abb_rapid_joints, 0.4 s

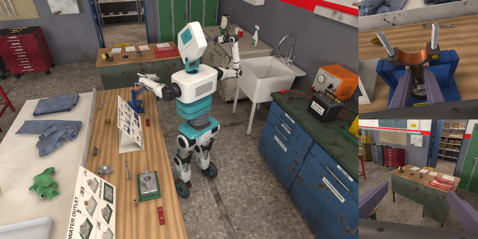R joints 9 68 66 118 -94 89 10, 391 -495 564, 98 8 -19, 7 -100 -6, 128. L joints 92 11 -116 75 -121 100 131, 597 238 142, 34 72 -61, 90 -43 0, 22. Torso joints 393. Base. Camera -1058 971 1235, 63 -47 -62, -61 -79 -2
T_ROB_R: MoveAbsJ [9.1,67.9,66.4,117.8,-94.1,88.6,10.0], vmax, fine, tool0;
T_ROB_R: g_MoveTo 128.0;
T_ROB_L: MoveAbsJ [92.2,11.1,-116.4,74.8,-121.5,99.9,131.4], vmax, fine, tool0;
T_ROB_L: g_MoveTo 22.0;
Set_torso [392.9];
Set_base [0.0,0.0,0.0];

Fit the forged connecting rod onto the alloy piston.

T_ROB_R: MoveAbsJ [9.1,67.9,66.5,117.8,-94.1,88.6,10.0], vmax, fine, tool0;
T_ROB_L: MoveAbsJ [92.2,12.2,-116.8,74.5,-122.2,98.8,130.5], vmax, fine, tool0;
T_ROB_L: g_MoveTo 0.0;
Set_base [-0.3,0.0,0.0];
